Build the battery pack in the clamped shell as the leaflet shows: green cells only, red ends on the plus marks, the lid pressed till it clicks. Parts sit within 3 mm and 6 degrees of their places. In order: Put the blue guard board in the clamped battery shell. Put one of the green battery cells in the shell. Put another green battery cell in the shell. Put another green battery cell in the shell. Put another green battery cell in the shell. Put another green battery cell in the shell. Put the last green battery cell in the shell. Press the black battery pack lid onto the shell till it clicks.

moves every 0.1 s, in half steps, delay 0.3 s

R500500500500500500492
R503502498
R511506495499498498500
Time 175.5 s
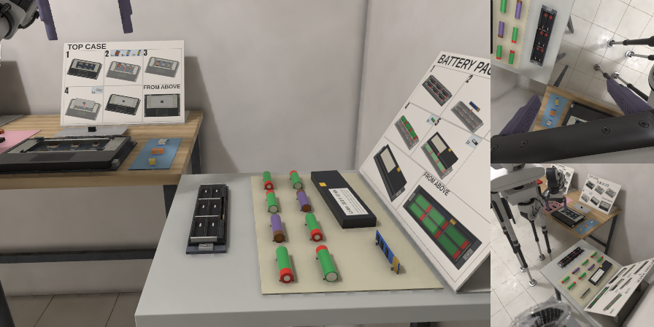C520 R434504416507600499419505442110e373486474

R534518486495492496500
R559532476491486494500
R582544468487480492500
R595552462486478490500
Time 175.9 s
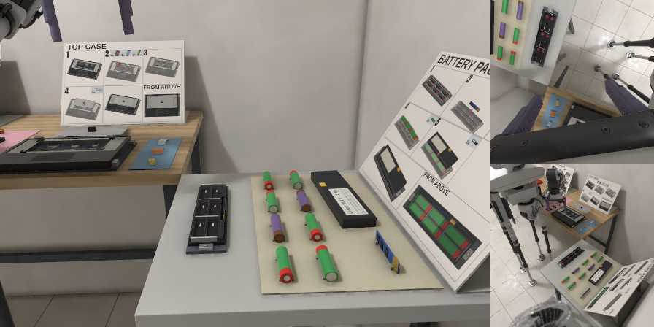C520 R436505415507600498419505441102e374486474

R601554460487476487500
R603554459487476485500
R603554459487476485500e574526498
R603554459487474485500e581538498
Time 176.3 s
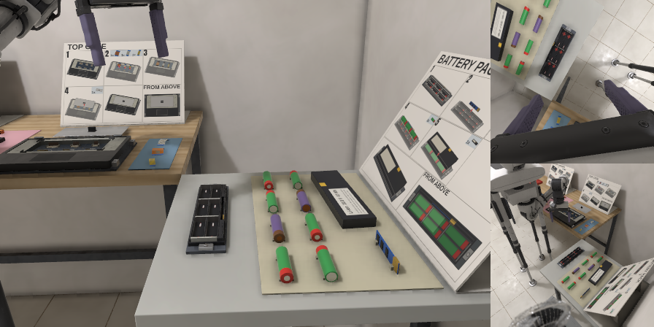C520 R454515408514599491429503429102e383486474

R604556458487474485500
R603556459489476484500
R602554457490476482500
R603554459490476482500
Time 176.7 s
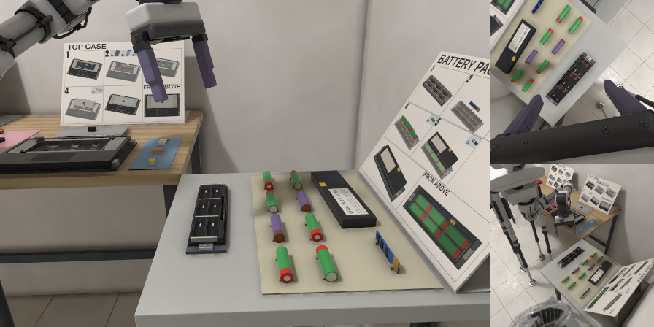C520 R476527399526596486444502417102e399490473

R603554459491474484500
R601554460491474484500
R601554460492476481500
R603554459494476480500e575530458
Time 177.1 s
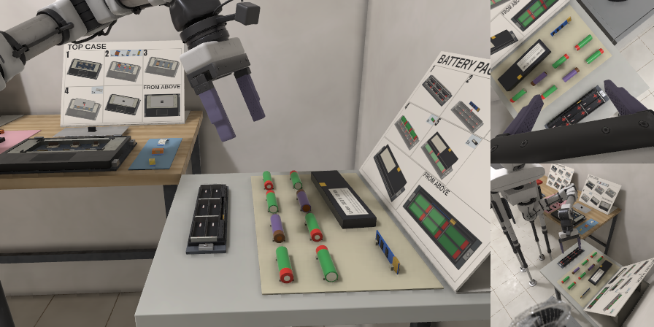C520 R498539390539591485460502408102e414492468

R603554459495474482500
R602556457496474483500
R600556458498476482500
R598560459498476482500
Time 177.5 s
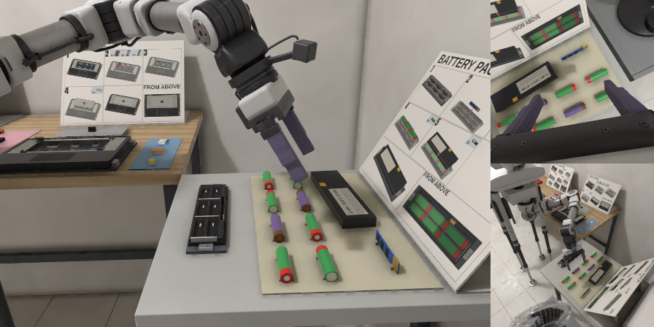C520 R520551382552585489478501403102e430497459

R584556467497478485500
R562548474498484487500
R538532484499490491500
R517518493
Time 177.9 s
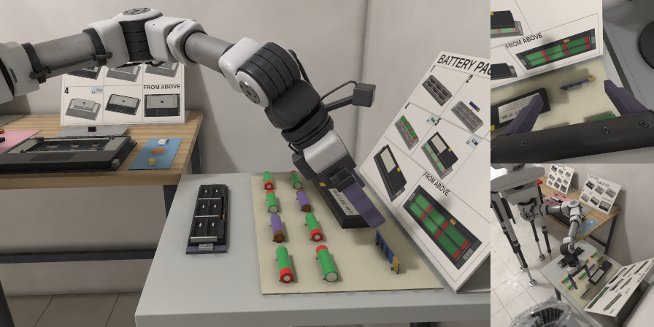C520 R538562374561579497494501400102e446505446

R506508498501498497500
hold
hold
hold
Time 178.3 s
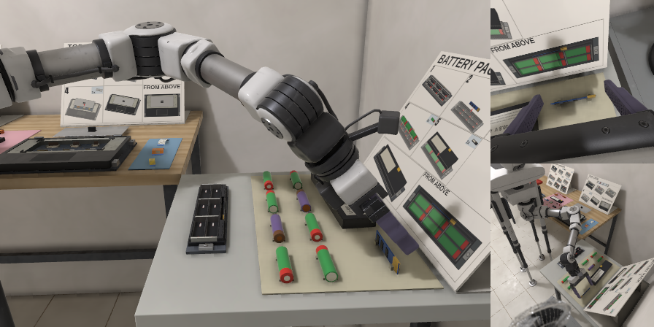C520 R548570370566575501502500400102e453511439

R499508503
R499516506500502500500
R497524507
R499528506500502500500
R501524504
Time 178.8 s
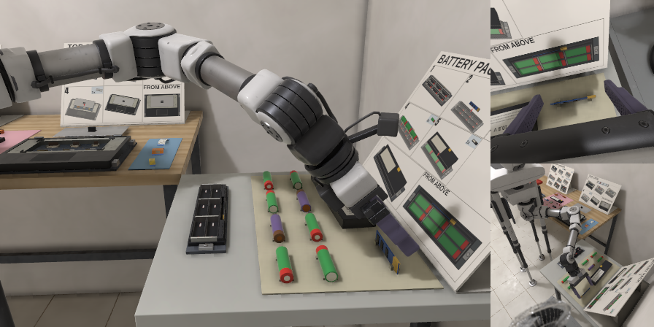C520 R548571370566575501502500400102e453512439

R501518502500500500482
R500512500
R500508500
hold
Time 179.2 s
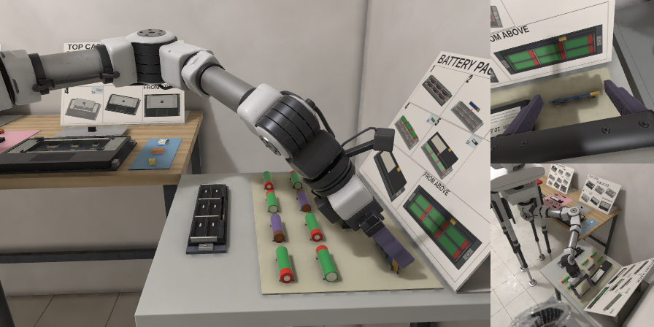C520 R547576371566575500501500400102e452515440

hold
hold
hold
hold
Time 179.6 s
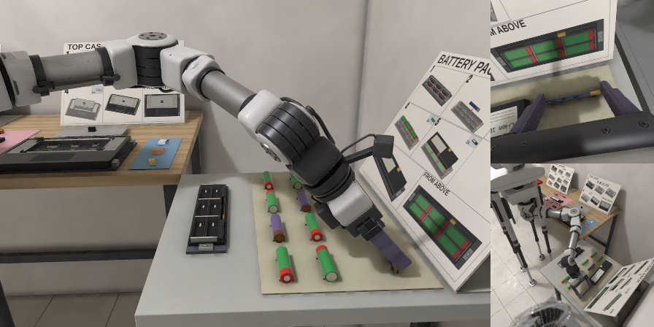C520 R547578371566575501501500400090e453516440

R500488500
R496472501
R486460507
R472454516
R445462533
R420476545e445470562
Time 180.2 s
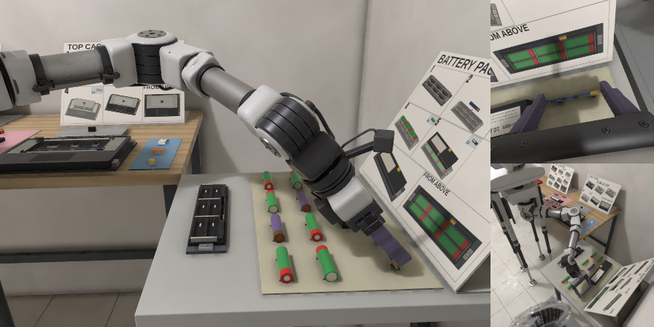C520 R547576371566575501501500400089e452514440

R406490554e434474567
R401500558
R400502559
R399502557501498502500
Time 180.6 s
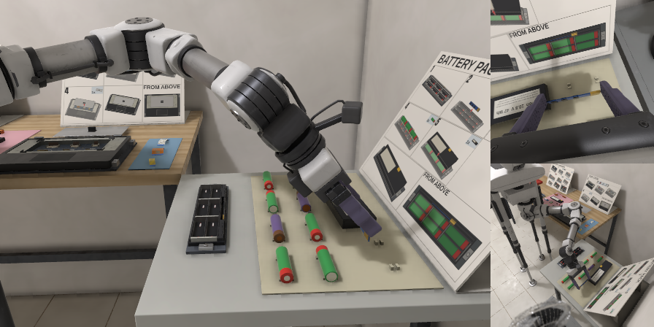C520 R536567378567575500501500400089e444508450

R399502557e412482556
R400504559
R400508559
R405512556
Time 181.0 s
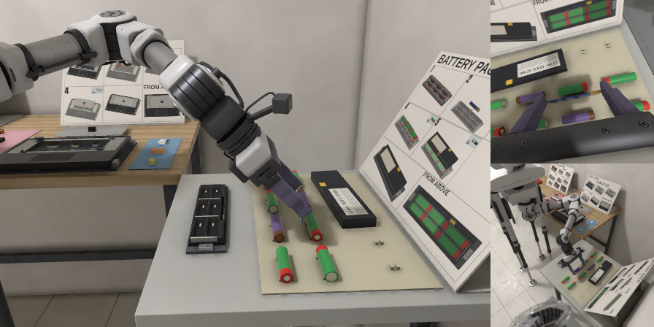C520 R514567390566575501501500400089e427505464

R423516543e413500528
R445520530e436504520
R472518516e466508511
R490512507e491506501
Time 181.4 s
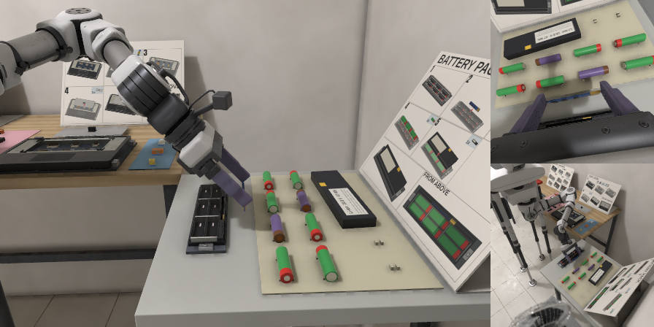C520 R495568401566575501502500400089e404504475

hold
hold
R500500500
hold
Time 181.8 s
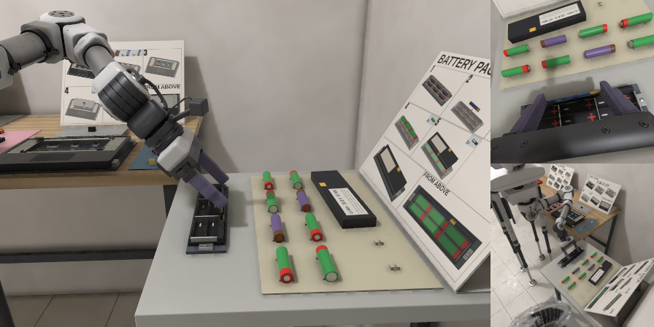C520 R485572407566575501502500400089e396505478

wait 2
R500502500
R499506498
R501510497498502501500
R502512499
R500512500
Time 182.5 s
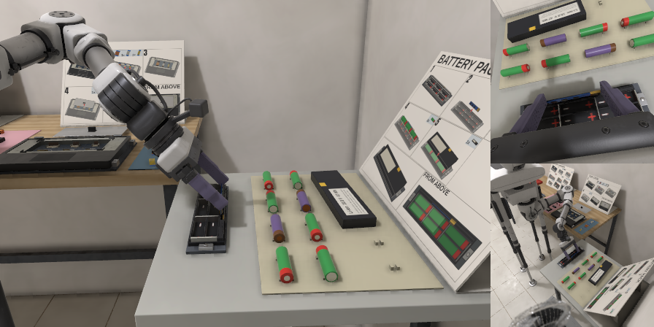C520 R485572407566575501502500400089e396505478

R500514500
R500512500
R500508500499500498511
R500504500
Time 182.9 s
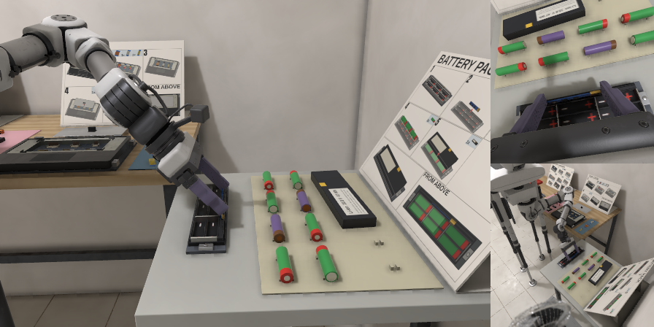C520 R485575406566575500501499400089e396507478

R500502500500500500500
hold
hold
hold
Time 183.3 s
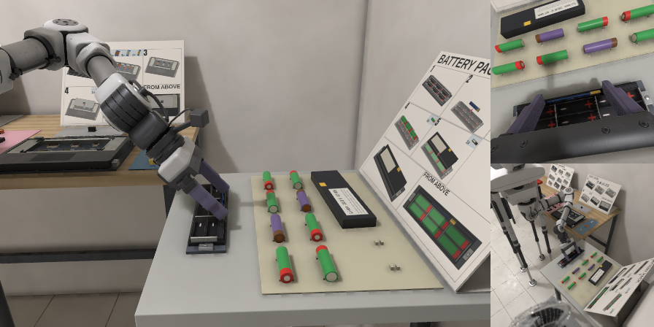C520 R485576406566575500501499400096e396509478

R500488500
R503478501
R516466506501500494500
R536462514500500490478e498484497
R567474524499500481500e508510497
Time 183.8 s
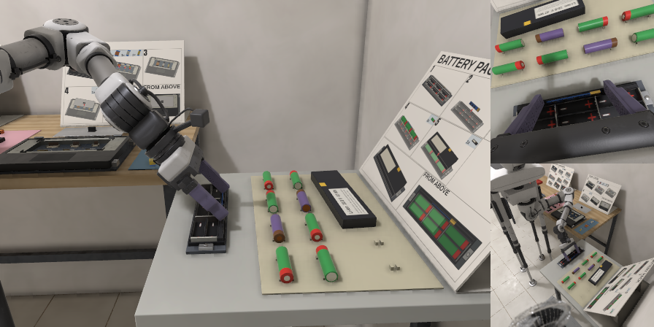C520 R485575406566575500501499400100e396508478

R589492531502500474500e517544503
R584508530502500474500e516558506
R565516524501500480500
R536518514499498488500
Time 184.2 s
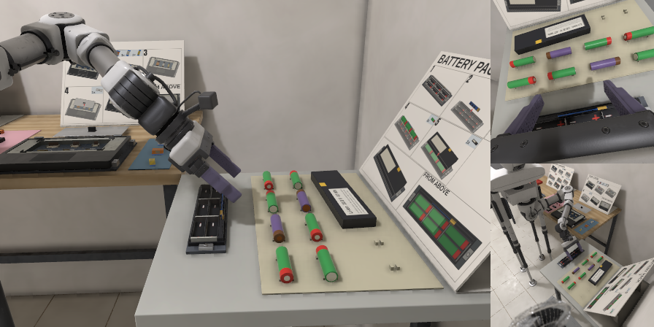C520 R493568409572570500501499400100e396506478

R513514505
R503506501501500497500
hold
hold
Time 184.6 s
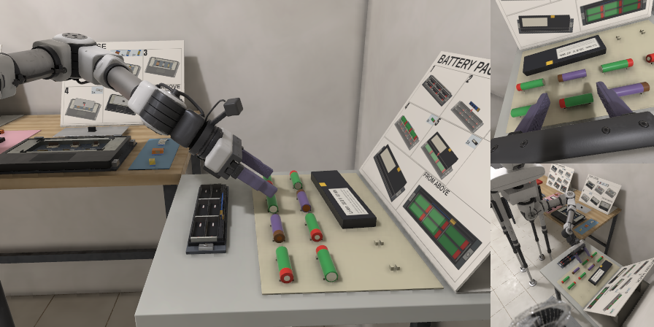C520 R507571414581559501501500400078e399517478

hold
R499512498
R499522498
R500522500
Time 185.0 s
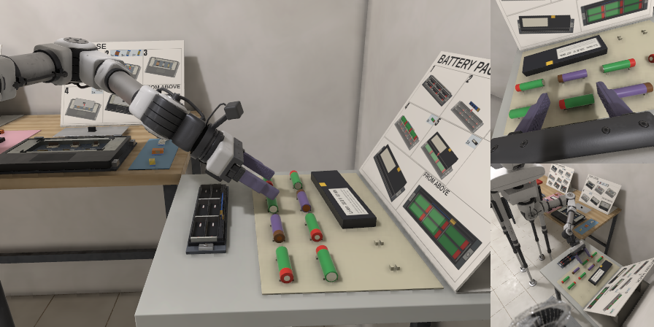C520 R507572414581558501501500400078e399519478

R500518500500500500481
R500512500
hold
hold
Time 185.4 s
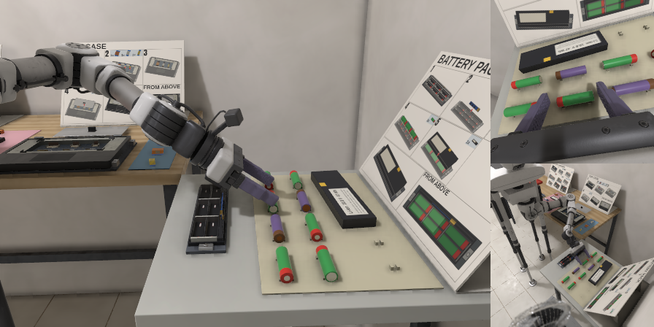C520 R507576414581558501501500400078e399522478

hold
hold
hold
hold
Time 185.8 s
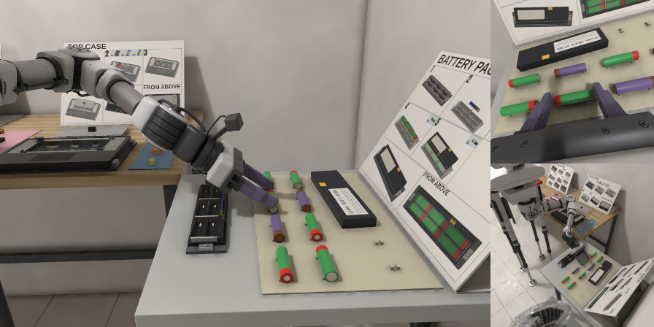C520 R507577414581558501501500400067e399524478

Re500508500
Re491534501
Re484562499
Re483568497
Re484576491
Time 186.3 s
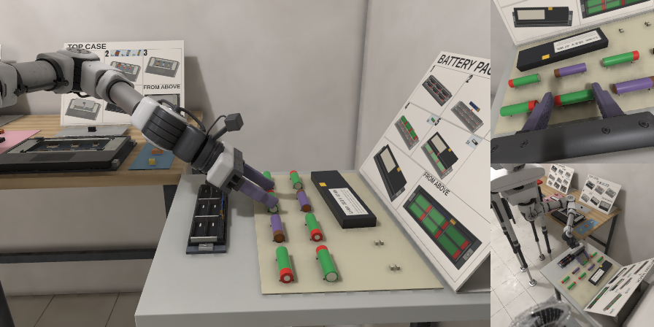C520 R507577414581558501501500400064e399524478

Re485574489
R500502500e485572486
R500498500e490562485
R500488500e497530492
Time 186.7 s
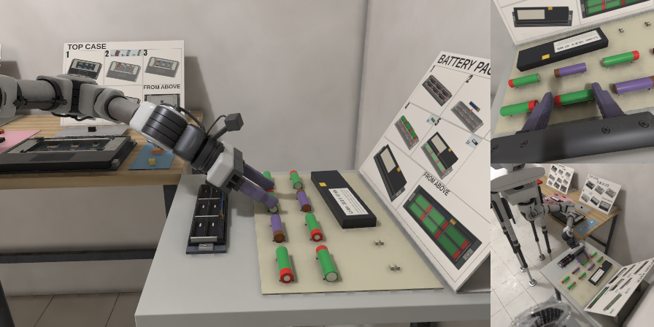C520 R507577414581558501501500400064e396538478

R500474500499504503500e499492503
R496460501501516504500e493452515
R491456501501530509500e481424522
R488468501503546515500e474402525
